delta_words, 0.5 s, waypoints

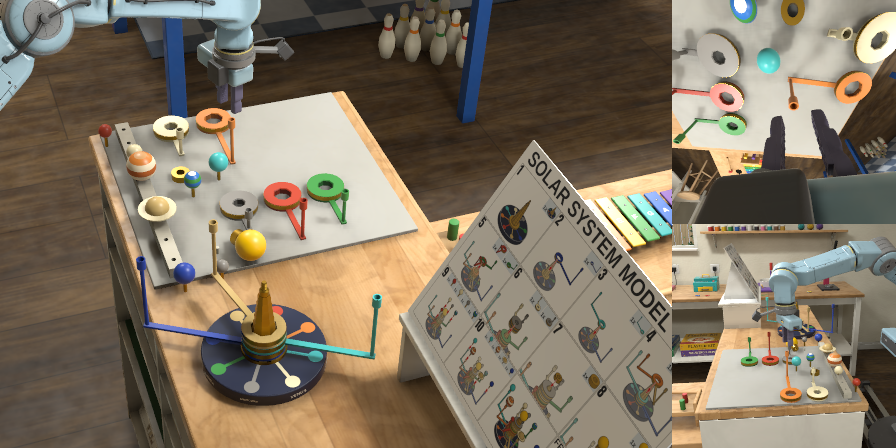R -127 1094 1556, -1 100 -1, -65 0 76, 28. Base. Camera 1236, 3 66 75, 100 -4 0

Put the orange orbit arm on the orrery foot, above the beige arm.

R left 2 down 46 away 5 tipright 1
